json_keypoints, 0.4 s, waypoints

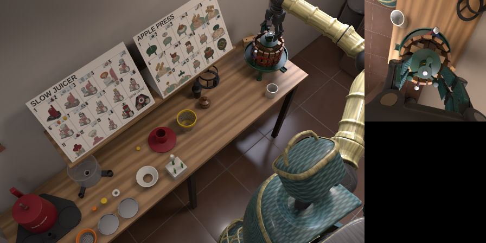R 820 -532 1030, 1 -1 -100, 98 17 1, 70. Base. Camera -47 446 2323, 45 -22 -87, -52 -85 -5
{"arm": {"points": [818.5, -531.8, 1149.8, 775.3, -540.3, 1029.5, 864.0, -524.6, 1030.2]}, "base": [0.0, 0.0, 0.000]}

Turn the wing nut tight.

{"arm": {"points": [818.5, -532.7, 1147.8, 789.2, -509.7, 1027.9, 848.5, -554.5, 1027.8]}}
